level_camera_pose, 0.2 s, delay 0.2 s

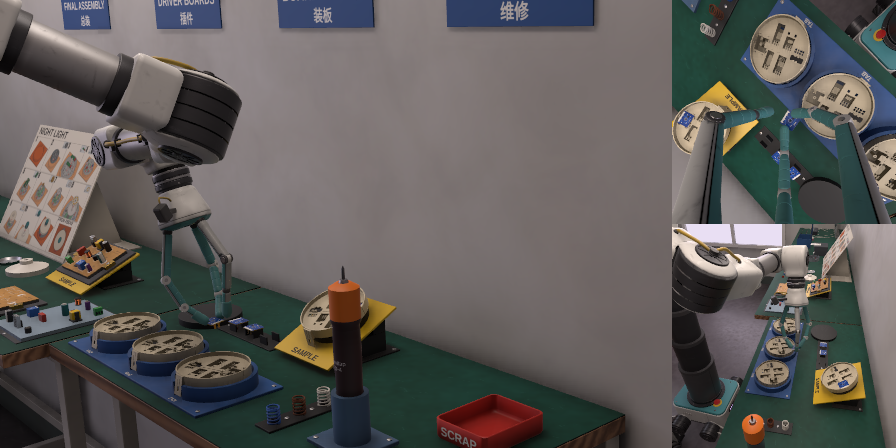R -216 485 1515, 25 94 -21, -72 33 61, 28, tips 0 -25 199, 15 10 201, -15 10 201. Camera 1344, -1 23 97, 100 6 0
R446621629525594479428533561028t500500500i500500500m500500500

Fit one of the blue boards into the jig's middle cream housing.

R436625621527594481422533553013i496500499m504500499
